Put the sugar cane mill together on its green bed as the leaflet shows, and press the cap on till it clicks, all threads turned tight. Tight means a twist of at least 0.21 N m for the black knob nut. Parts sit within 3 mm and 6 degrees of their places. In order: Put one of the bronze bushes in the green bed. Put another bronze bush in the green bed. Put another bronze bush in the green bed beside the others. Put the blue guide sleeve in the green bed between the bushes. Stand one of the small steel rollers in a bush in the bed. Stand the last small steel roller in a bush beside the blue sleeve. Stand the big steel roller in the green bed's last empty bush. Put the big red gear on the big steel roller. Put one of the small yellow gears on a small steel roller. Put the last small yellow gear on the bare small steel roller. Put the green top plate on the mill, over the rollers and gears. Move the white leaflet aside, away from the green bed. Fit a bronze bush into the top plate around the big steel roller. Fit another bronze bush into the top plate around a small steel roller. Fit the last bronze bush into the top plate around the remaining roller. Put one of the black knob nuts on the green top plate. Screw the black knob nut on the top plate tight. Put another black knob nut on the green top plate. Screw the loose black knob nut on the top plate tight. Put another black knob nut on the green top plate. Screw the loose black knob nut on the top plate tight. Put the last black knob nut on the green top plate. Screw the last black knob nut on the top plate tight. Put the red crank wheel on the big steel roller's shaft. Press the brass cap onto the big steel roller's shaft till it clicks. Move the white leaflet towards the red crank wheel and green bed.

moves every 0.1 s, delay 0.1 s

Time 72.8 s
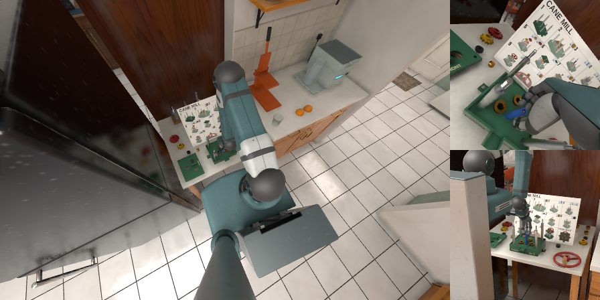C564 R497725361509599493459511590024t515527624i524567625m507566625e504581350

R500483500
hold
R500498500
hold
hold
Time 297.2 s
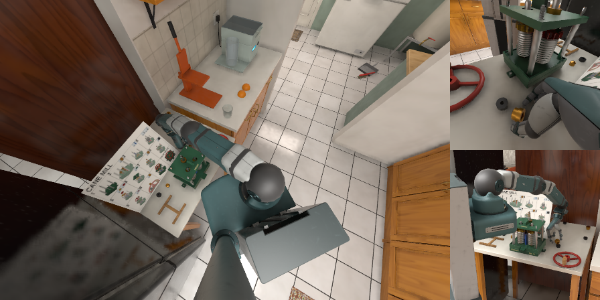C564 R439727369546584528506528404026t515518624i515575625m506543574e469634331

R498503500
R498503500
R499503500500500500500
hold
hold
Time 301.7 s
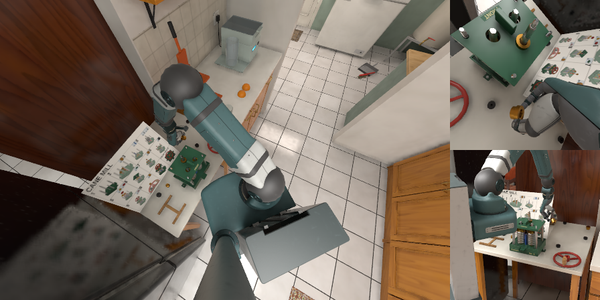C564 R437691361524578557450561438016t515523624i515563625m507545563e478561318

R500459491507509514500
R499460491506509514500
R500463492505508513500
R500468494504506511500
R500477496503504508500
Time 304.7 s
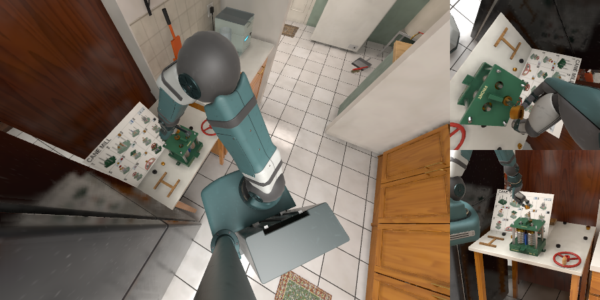C564 R436665355511574566421546460016t515523624i515563625m507545563e495540303

R501518488503506513500
R503514489504506515500
R504510490504506515500
R505507491504505515500
R505506492504505515500
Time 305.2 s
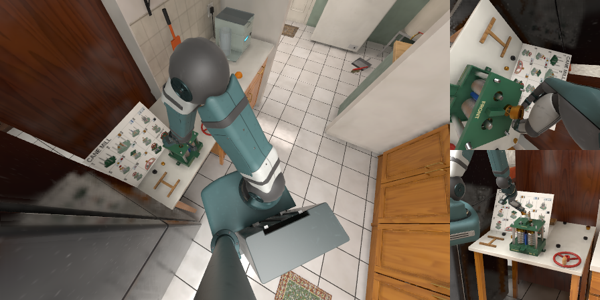C564 R436672350500572570409529471016t516523624i515563625m507545563e490543304

R505508493503505515500
R505509495502504513500
R504511496502503509500
R503513498502502506500
R501511499501501503500
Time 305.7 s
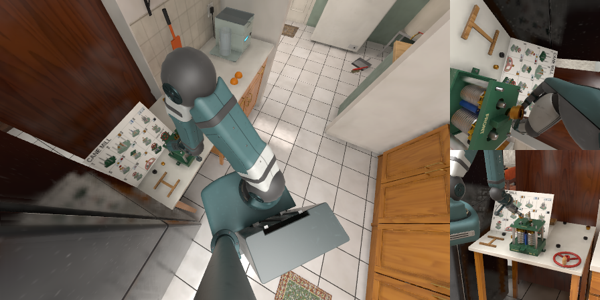C564 R438677347490567573402508479016t516523624i515563625m507545563e484549308

R500507500
R500503500
hold
hold
hold
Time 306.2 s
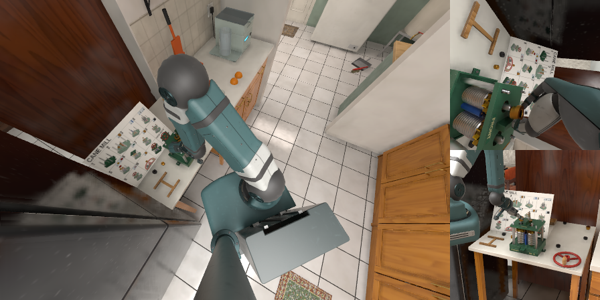C564 R439680347488566574402505480016t516523624i515563625m507545563e481553310

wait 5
R500499499498501501500
R500499499497502501500
R499499500495504501500
R499499500493505501500
R499498500493505502500
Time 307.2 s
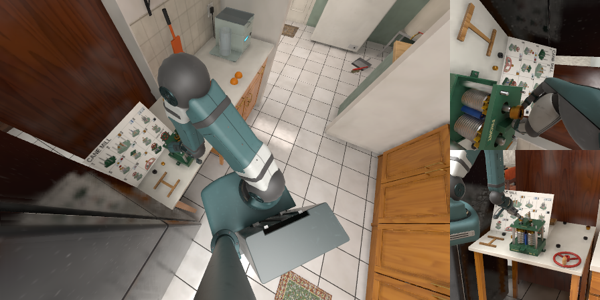C564 R438680347490570571401503484016t516523624i515563625m507545563e482552310

R499498500493505502500
R499499501493505501500
R499499501494505501500
R499500500496503501500
R500502500497502501500
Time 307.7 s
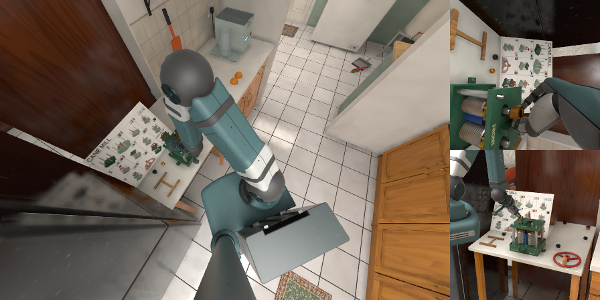C564 R438680347494578562400499493016t516523624i515563625m507545563e484550309

hold
hold
hold
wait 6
R500502500
R500504500
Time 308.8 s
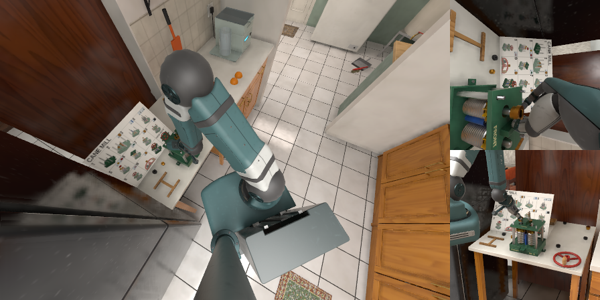C564 R438680347495579561400498494016t516523624i515563625m507545563e483551310

R500507500
R501509500
R501508500
R501506500
R500504500
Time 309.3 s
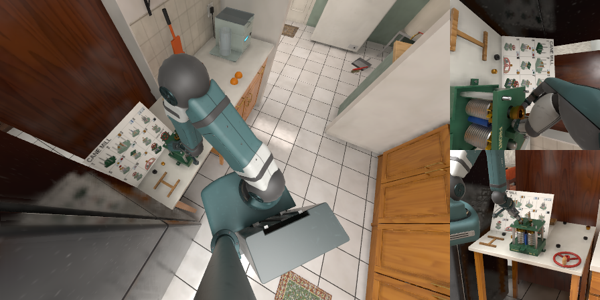C564 R438684347495579561400498494016t516523624i515563625m507545563e481553311

R500503499
R500503499
R501504500
R501507500
R501509500
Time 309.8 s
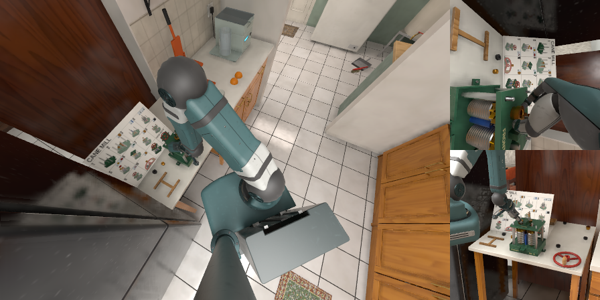C564 R438686347495579561400498494016t514524624i515564625m507545563e479555312

hold
hold
R501503499
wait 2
Rt506514497
hold
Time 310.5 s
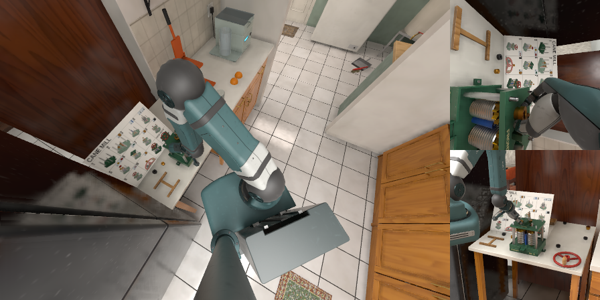C564 R438687346494579562400498494016t512524624i515564625m507545563e478557313

hold
R500500501
hold
R499500501
hold
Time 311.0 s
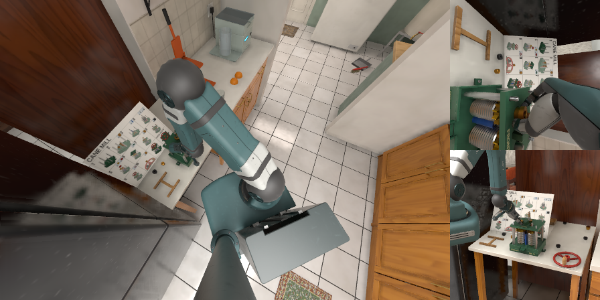C564 R438688347495579561400498494015t516524624i515563625m507545563e478557313

R499501501500500500500
hold
R500502500
R500503500
hold
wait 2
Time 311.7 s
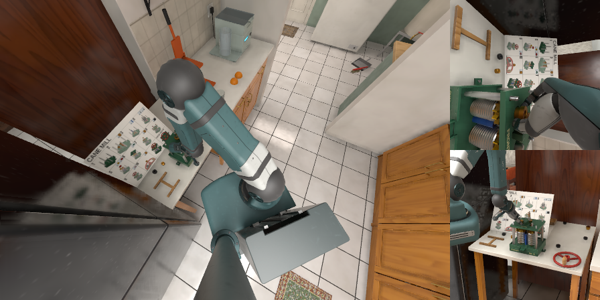C564 R438688347495579561400499494014t515525623i515563625m507545563e478557313

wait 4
R499501500
R499500499
R499500499
R499500498
Rt501514497
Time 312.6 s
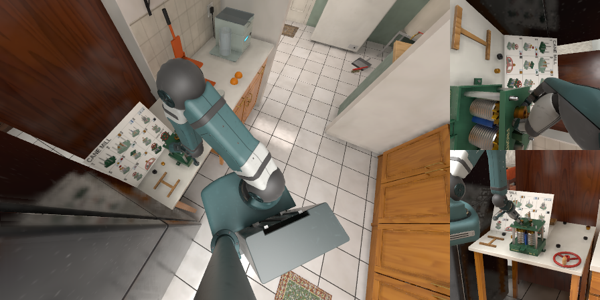C564 R438688347495579561400499494015t516524624i515563625m507545563e478557313

R499500499
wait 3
Rt501507499i501493498
Rt500500499i500499500
Rt500498500i500502500
Rt500496500i500504500
hold
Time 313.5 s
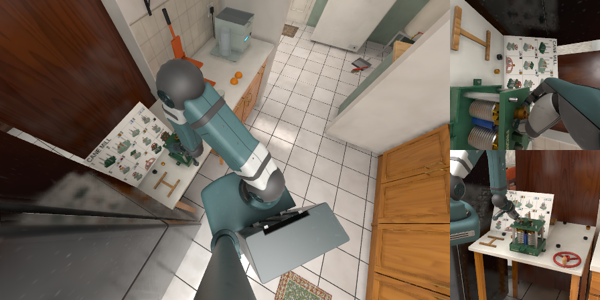C564 R438688347495579561400498493017t515523624i515565625m507545563e478557313

hold
hold
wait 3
R500499500
hold
R500498500t500501500i500503500m500499503
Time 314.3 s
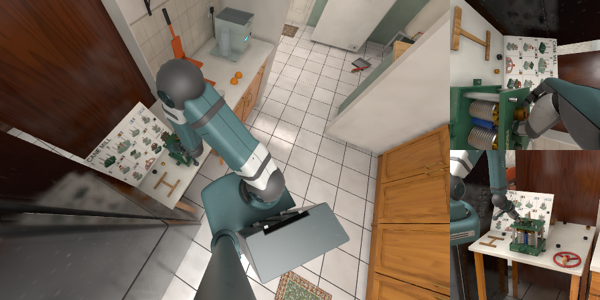C564 R438687346495579561400498493021t515520624i515568625m507545563e478556313

Ri500504500m500498507
Rm500498507
Rt500500501m500499507
Rm499500505
Ri500501500
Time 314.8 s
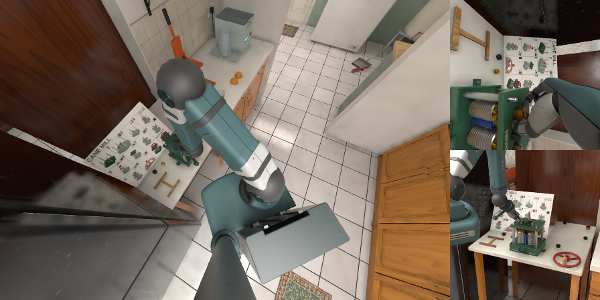C564 R438687346495579561400498493022t515521624i515572625m507543571e479556312

hold
Rm500501501
hold
R500499499
R500497498500499500500m500500501
R498497498
R497498499
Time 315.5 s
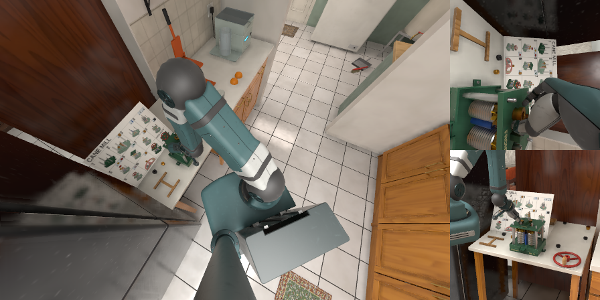C564 R437686346494579561400499493023t515520625i515573625m506543574e479555312

R497499500
R497499500
R497500500t500501499
R498502500
R500503500t499503499
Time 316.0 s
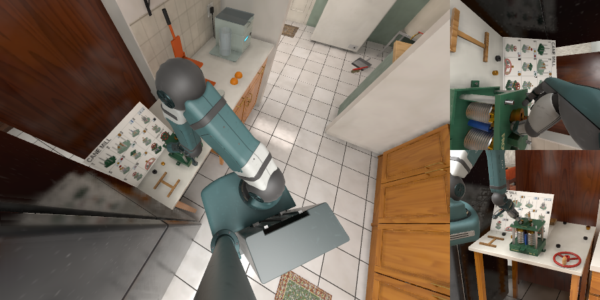C564 R436686346494579561400498492024t515519625i515573625m506543574e479555312

R500503500
R501502500
R502501500t500504500
R503501500
R504500501t500504500
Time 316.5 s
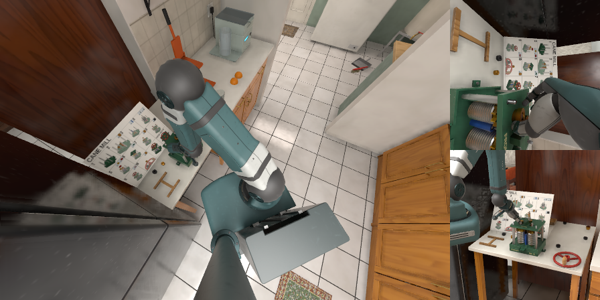C564 R437687346494579561400498493023t515520624i515573625m506543574e478556312

R504499501500501500500
hold
Rt500501500
Rt500499500
Rt500498500
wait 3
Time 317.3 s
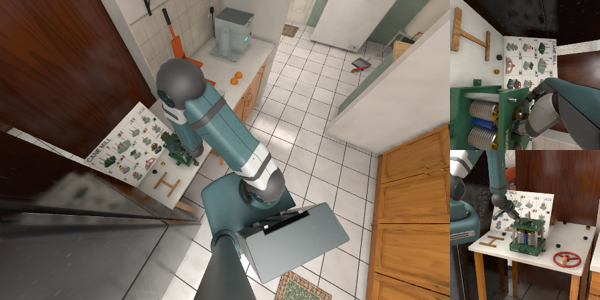C564 R438687346495579561400498493022t515521624i515573625m506543574e479556312

R499489501t500496500i500503500
R498478504499501500500
R493469512496505502500
R488466520493510504500
R484468527491512506500
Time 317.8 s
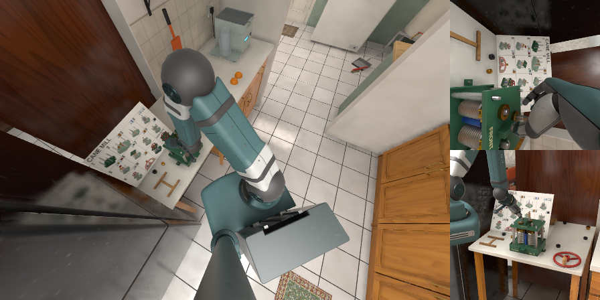C564 R436678349496581559400496498027t515518624i515576625m506544574e484550310

R483472529491513506500
R482477531491512505500
R482481530492511505500
R484487528493510504500
R487492524494508503500
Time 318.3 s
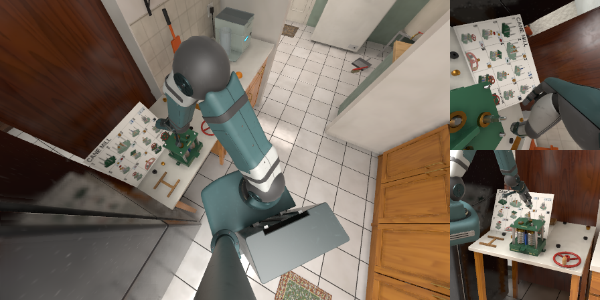C564 R427666364499589546403488520027t515517624i515576625m506544574e491545308

R492496514
R497499505
hold
hold
R500500501500500500500 B503500500
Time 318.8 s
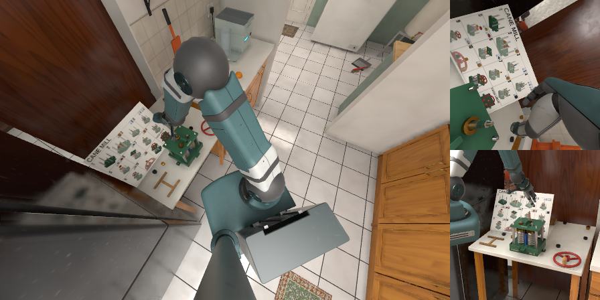C564 R424664368500591542404488526027t515517624i515576625m506544574e491546310

B512500500
R500500501 B526500500
B539500500
B550500500
B559500500
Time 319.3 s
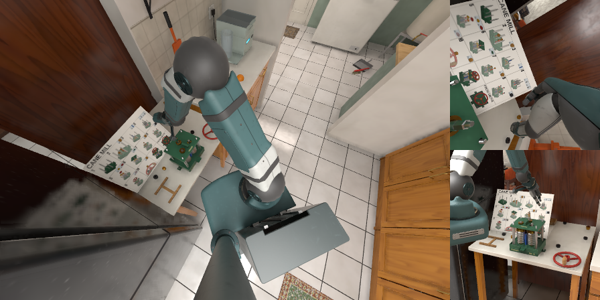C564 R424664369500591542404488526027t515517624i515576625m506544574e491546308

B564500500
B566500500
B564500500
B560500500
B551500500
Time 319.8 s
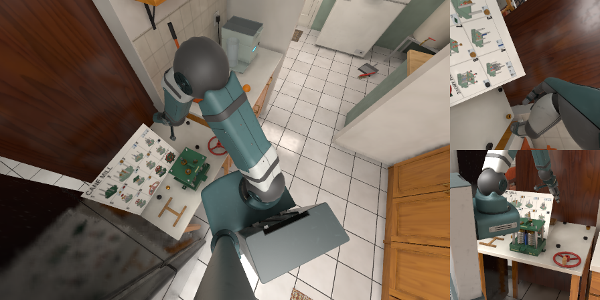C564 R424665368500591542404488526027t515517624i515576625m506544574e491546310

B541500500
B529500500
B515500500
hold
hold
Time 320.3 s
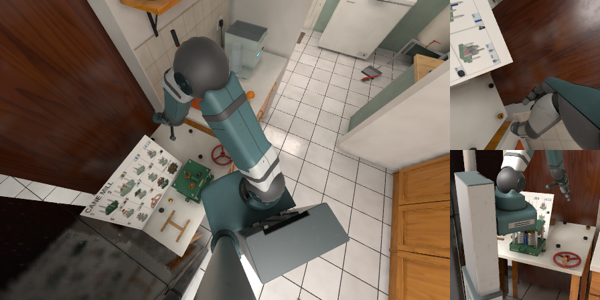C564 R424665368500591542404488526027t515517624i515576625m506544574e491546309

hold
hold
R496509509497503501500
R492517516495507503500
R488528525492510504500
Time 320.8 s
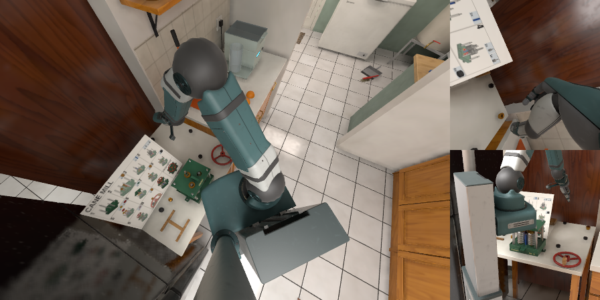C564 R423666371500592540405487529027t515517624i515576625m506544574e490547311

R484535532490513505500
R483538536489514505500
R483538536490514506500
R484538535490514506500
R484539536490514506500
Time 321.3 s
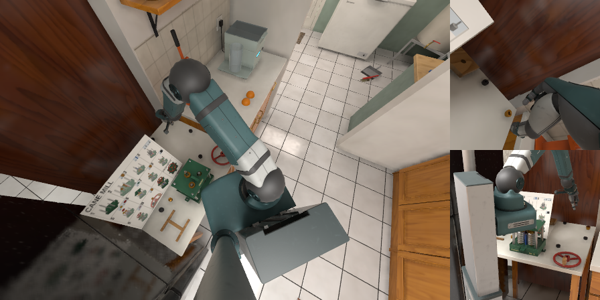C564 R415685386499597523416487552027t515517624i515576625m506544574e480564324

R484539536490514506500
R484539536491515507500
R485539536491515507500
R485539535491514506500
R486537534491513505500
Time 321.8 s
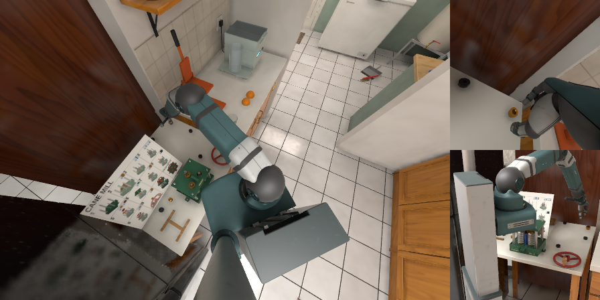C564 R405707406492600504435492576027t515517624i515576625m506544574e474596337

R488533531492512504500
R491527525493511504500
R493520519495508503500
R496513512497505502500
R498507507499503502500
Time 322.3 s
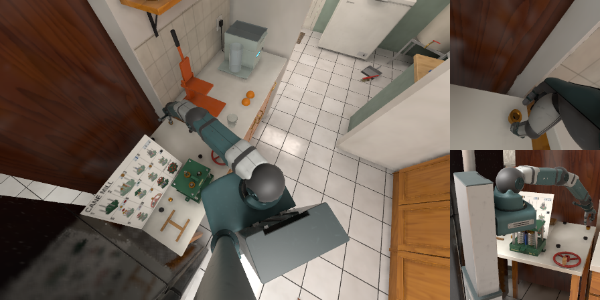C564 R400719416488599494448499586027t515517624i515576625m506544574e475621340

R499503503
hold
hold
hold
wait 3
R501506501
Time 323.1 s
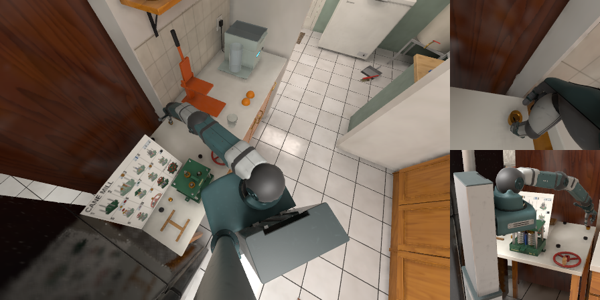C564 R400721417486599494450498586027t515517624i515576625m506544574e475626339

R501512501
R501515500
R500513500
R500509499
R501506499
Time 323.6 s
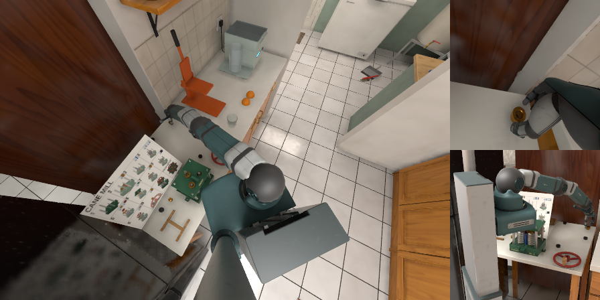C564 R400726418486599494450498586027t515517624i515576625m506544574e477635338

hold
hold
hold
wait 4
Rt501506500i500496500
hold
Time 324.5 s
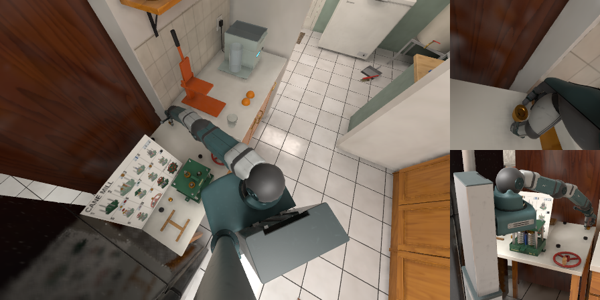C564 R400727417486599494450498586026t515518624i515576625m506544574e477637338

Ri500496500
Rt500504500i500496500
Rt500503500
Rt500503500i500496500
Rt500504500i500496500
Rt500504500
Rt500502500i500499500
Rt500508498i501492498m500500498
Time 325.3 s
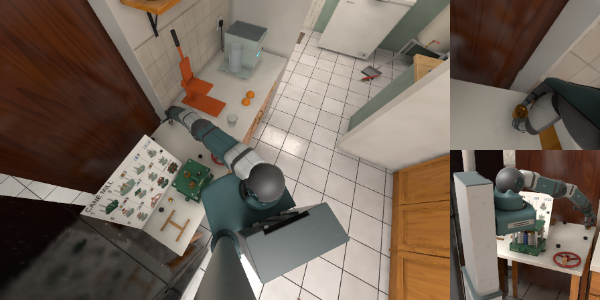C564 R400727417486599494450498586015t515526625i515569625m506544574e477637338

Rt501514496i502486496m500500497
Rt501516495i502484495m500500497
Rt501516496i502484496m500500497
R500500500m500500497
R500493500m500500497
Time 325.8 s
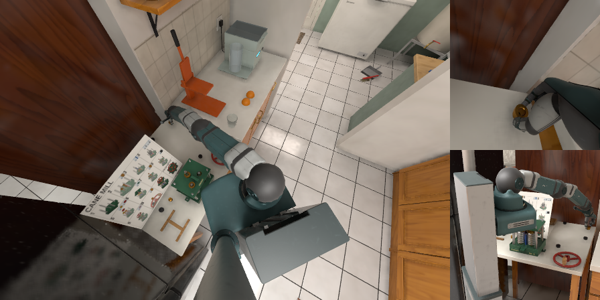C564 R400727417486599494450498586013t515527624i516568625m506544571e477637338

R502482497m500500497
R507473491
R515471480500499499500m500500497
R521472472500498499500
R525472465500498499500t502516495m500500497
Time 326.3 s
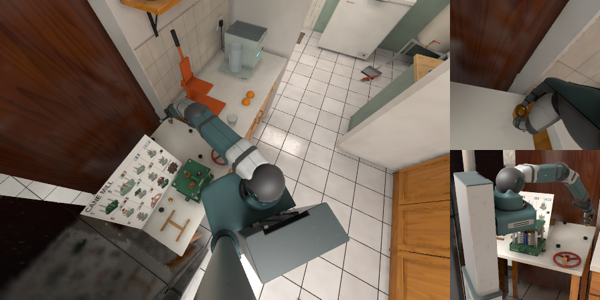C564 R406716410486599495449497586013t515527624i516568625m506544566e475607340

R528473460500498499500
R530472457500498498500
R530472457499498498500m500501498
R530472457499498498500
R529472457500497498500
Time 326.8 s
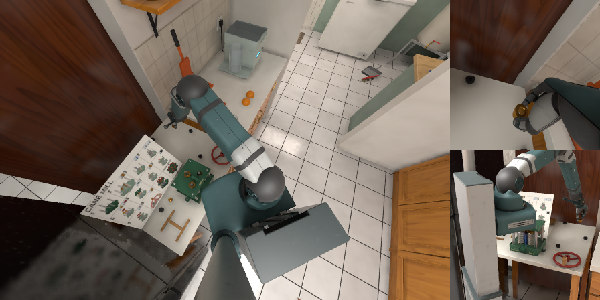C564 R419703392488599495446498584013t515528624i516568625m506544563e478582335

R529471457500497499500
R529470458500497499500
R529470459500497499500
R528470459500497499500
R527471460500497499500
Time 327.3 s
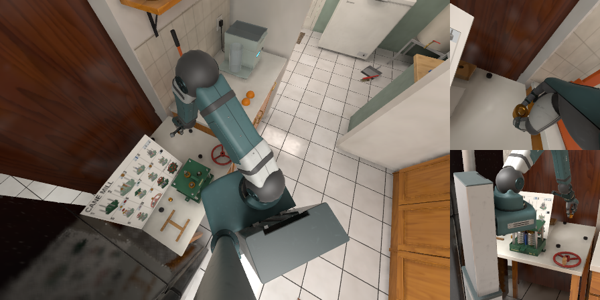C564 R436686368489599496442497581013t515528624i516568625m506545562e487555322

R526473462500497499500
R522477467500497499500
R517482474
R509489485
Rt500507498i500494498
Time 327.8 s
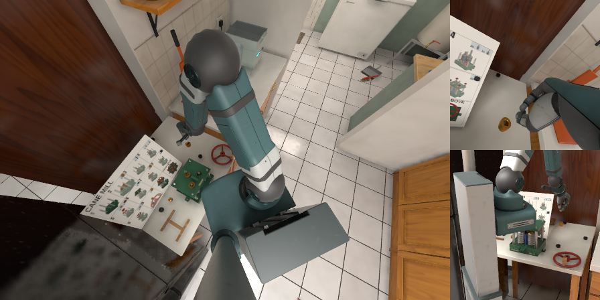C564 R447675353490599497439496579000t517541620i518554622m506545562e496543311

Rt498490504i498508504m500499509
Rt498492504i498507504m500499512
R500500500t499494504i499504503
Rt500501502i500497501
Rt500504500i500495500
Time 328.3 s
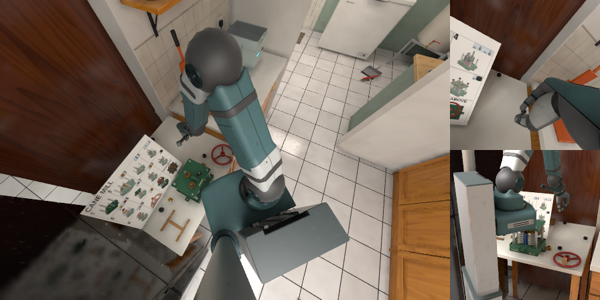C564 R447676353490599496439497579003t515534624i516560626m506543574e496543311

Rt500506500i500494500
Rt500504500i501495500
R501502499497502499500t500486500i499513500
R502505499493505498500t500481500i499520500
R503508498488510497500i499518500
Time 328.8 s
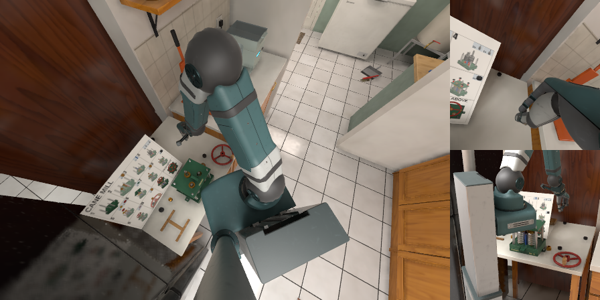C564 R447676353491599494441500580003t515533625i516560626m506544574e496543311

R505511497483514495500i500509499
R505514496481516493500i500502499
R505515496481517492500
R504515495482517492500
R504515494483517491500
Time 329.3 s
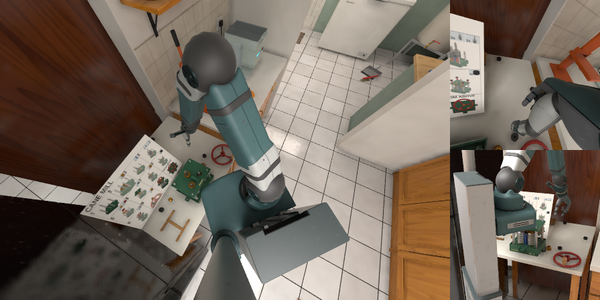C564 R449683349496593463468534588023t515520625i515573625m506544574e493547315

R504515494483518490500
R503515494484518489500
R503516494485518488500
R503516493486518487500
R504516493487518486500
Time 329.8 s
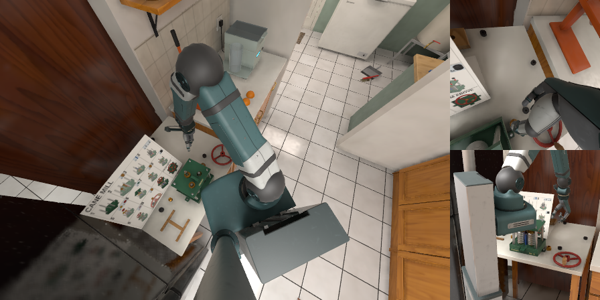C564 R451690345497581441502559581023t515520625i515573625m506544574e488554320

R504516493488518486500
R504517493489518484500
R504517493489518483500
R504517493490517483500
R504517493492517482500
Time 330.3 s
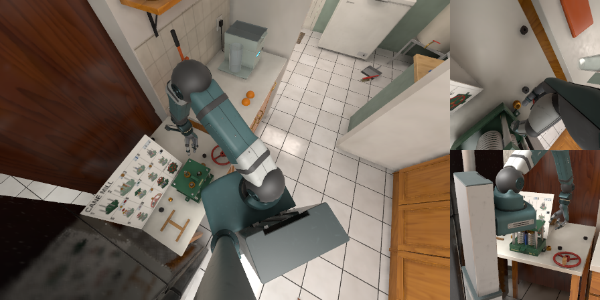C564 R453699341495567426547567557023t515520625i515573625m506544574e479569328

R505517494493517481500
R506516494493516480500
R507516494494515480500
R507515495494514479500
R509513495495514478500
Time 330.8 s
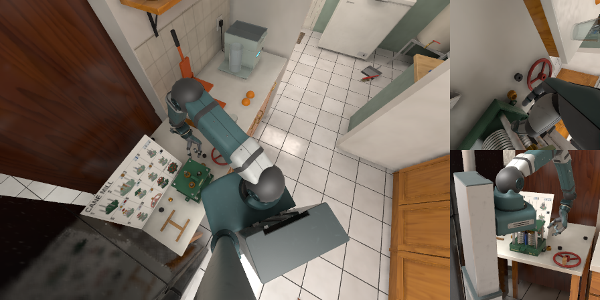C564 R456706338495560420578552534023t515520625i515573625m506544574e474582332

R510511495496513478500
R512510495496512477500
R513510496496511477500
R513511497497510477500
R512512497497509479500
